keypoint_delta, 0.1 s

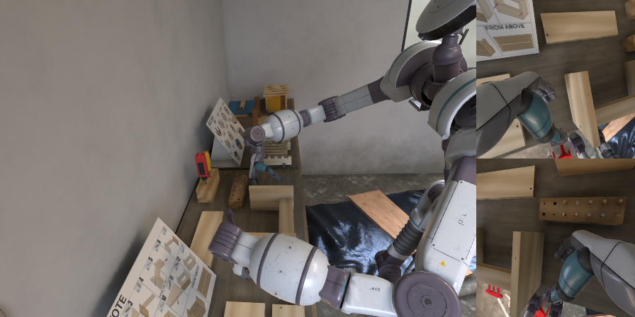R 74 803 1138, 61 46 -65, -55 83 7, 80, tips 21 7 153, 30 108 154, 6 108 155. L 17 779 703, 77 51 38, 58 -81 -9, 81, tips 21 -7 153, 30 -109 154, 5 -109 154. Base. Camera 1704, -5 49 87, 100 9 0

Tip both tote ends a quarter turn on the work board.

R500502500503494501499502501t500500500i500500500m499504500 L500530488495489519499492515t500500500i500500500
